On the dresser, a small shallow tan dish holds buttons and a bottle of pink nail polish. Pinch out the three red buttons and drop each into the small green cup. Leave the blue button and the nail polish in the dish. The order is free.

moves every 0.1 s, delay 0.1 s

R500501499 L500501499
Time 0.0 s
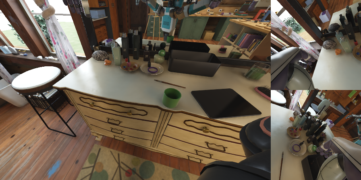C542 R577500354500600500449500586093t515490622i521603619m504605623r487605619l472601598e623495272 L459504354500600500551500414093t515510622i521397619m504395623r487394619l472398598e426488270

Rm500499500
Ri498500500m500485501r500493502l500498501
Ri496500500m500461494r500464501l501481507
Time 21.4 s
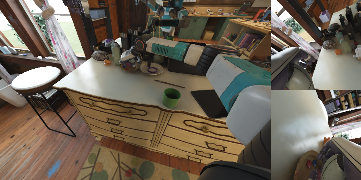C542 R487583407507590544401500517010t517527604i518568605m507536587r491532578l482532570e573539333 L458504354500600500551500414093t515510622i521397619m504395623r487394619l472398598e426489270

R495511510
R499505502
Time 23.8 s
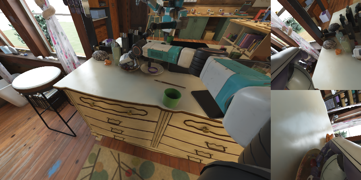C542 R485589410508588546402499519000t518533603i519561603m507533581r492530573l483531564e568542334 L459504354500600500551500414093t515510622i521397619m504395623r487394619l472398598e427489270

R508483487499500500500t500501500m500500498r500500497
R514483478497500500500t500502500m500501499
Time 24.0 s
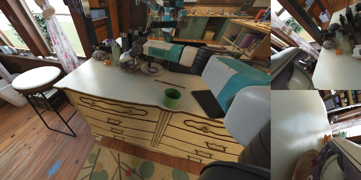C542 R487585408508588546402499519000t518533603i519561604m507533578r492530571l483531562e569540334 L459504354500600500551500414093t515510622i521397619m504395623r487394619l472398598e427489270

R521485468495499501500i500497499l500500501
R526488462494499501500e538488485
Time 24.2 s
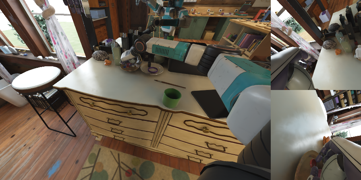C542 R490581403508590544402499519000t518533604i519561604m507533578r492530570l483531562e574539332 L459504354500600500551500414093t515510622i521397619m504395623r487394619l472398598e427489270

R529491461493500501500t500503499
R530494461492500501500t500503498i501496498m500500499r500500498
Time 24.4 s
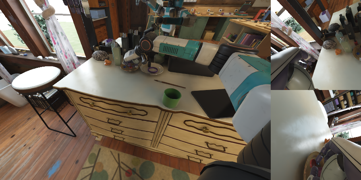C542 R496578394507591540402499519000t518534604i518561604m507533578r492530570l483531562e583536329 L459504354500600500551500414093t515510622i521397619m504395623r487394619l472398598e426489270

R530495460492499501500t500504498i501495498m500500498r500500497l501500500
R530496460491499501500m500499497r500500496l501500499
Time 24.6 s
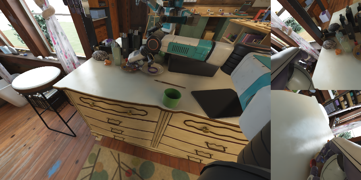C542 R503577385506594535402499519000t518534604i518561604m507533577r492530570l482531562e591535325 L459504354500600500551500414093t515510622i521397619m504395623r487394619l472398598e426489270

R530496460491500502500m500499497l501500498
R531496461491500502500r500500496l501500498
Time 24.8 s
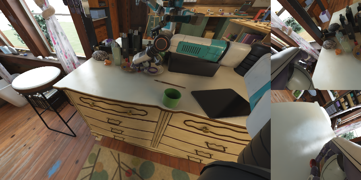C542 R509576376505596529402499518000t518534604i519561605m507533575r492530569l483531561e599533319 L459504354500600500551500414093t515510622i521397619m504395623r487394619l472398598e426489270

R531497461490499501500i501495497m500500498r500500496
R530498460490499501500
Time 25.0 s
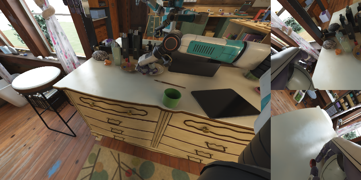C542 R516575368504597523402499518000t518534604i519561605m507533574r492530567l483531560e606531313 L459504354500600500551500414093t515510622i521397619m504395623r487394619l472398598e426489270

R530498460491499501500
R531498461492499501500
